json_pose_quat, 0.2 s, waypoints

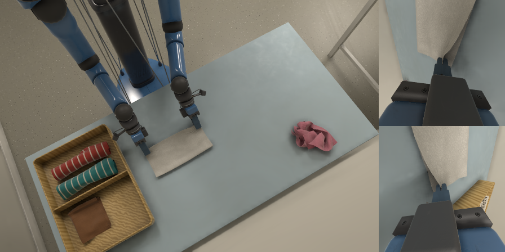R 542 -181 22, 67 -1 -74, 74 0 67, 2. L 549 85 21, 67 0 -74, -74 0 -67, 2. Base. Camera 932 -107 1318, -29 12 -95, 49 87 -4
{"right": {"position": [0.542, -0.181, 0.022], "rotation": [0.256, 0.660, 0.659, 0.252], "gripper": 0.002}, "left": {"position": [0.549, 0.085, 0.021], "rotation": [0.256, -0.659, 0.661, -0.254], "gripper": 0.002}, "base": [0.000, 0.000, 0.000]}

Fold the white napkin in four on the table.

{"right": {"position": [0.543, -0.181, 0.022], "gripper": 0.005}, "left": {"gripper": 0.003}}
